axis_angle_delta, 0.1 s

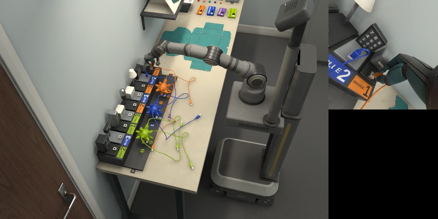R 686 -91 125, -3 -19 -98, 99 -14 -1, 1, tips 12 30 105, 13 50 106, 6 38 53. Base. Camera 105 1312 1491, 23 -60 -77, -96 -27 -7

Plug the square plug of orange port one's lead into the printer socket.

position: 0.0 0.3 -0.1; rotation: -0.72 0.06 0.69 7.1; gripper: 0.0; thumb: 0.1 1.0 -0.3; index: 0.1 -1.0 -0.3; middle: 0.0 0.0 0.0
base: 0.0 0.0 0.0
